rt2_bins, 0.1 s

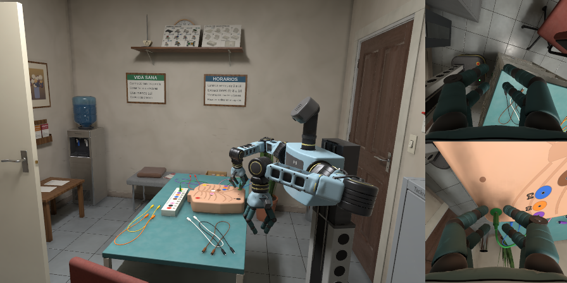R 283 -384 114, -16 -27 -95, 83 -56 1, 23, tips 18 -20 131, 19 19 131, -19 18 131, -19 -19 131. L 368 320 211, 0 10 -99, 100 0 0, 23, tips 19 19 131, 19 -20 131, -19 -20 131, -19 19 131. Base. Camera 650 1183 693, -12 -97 -19, -99 12 2

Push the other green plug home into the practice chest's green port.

0 128 128 128 128 128 128 202 128 128 128 128 128 128 128 129 128 128 128 128 128 128 128 128 128 128 203 128 128 128 128 128 128 128 128 128 128 128 128 128 128 128
